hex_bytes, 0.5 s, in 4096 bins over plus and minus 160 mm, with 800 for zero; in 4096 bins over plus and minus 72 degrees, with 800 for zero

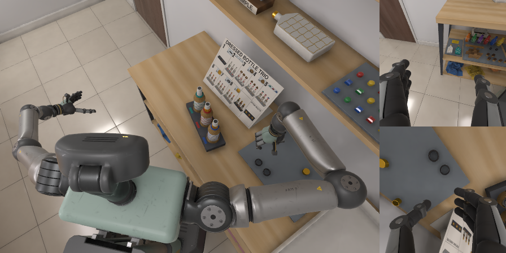R 337 988 384, 5 100 3, -100 5 4, 47, tips 0 -33 145, 23 31 146, 0 31 147, -23 31 146. L -652 1136 707, 58 56 59, 68 6 -73, 126, tips 0 76 145, 23 -74 146, 0 -73 147, -23 -74 147. Base. Camera 1155, -2 90 43, 100 3 0

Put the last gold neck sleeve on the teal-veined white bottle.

7941F0ABD81D7F29D09FB800800800800800800800800800800800800804803800800800800000800800800800800800800800800800800800800800800
